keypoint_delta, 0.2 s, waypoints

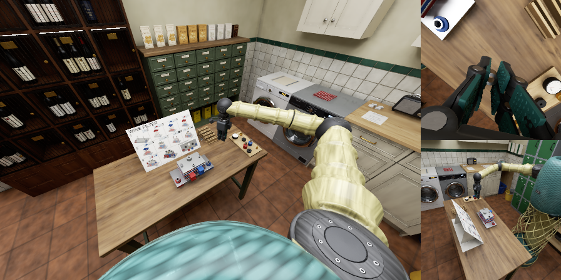R 76 629 666, 0 100 2, 44 -1 90, 13. Base. Camera 812, 0 70 71, 100 0 0

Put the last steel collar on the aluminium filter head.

R430500422505500507495500485 B500500500
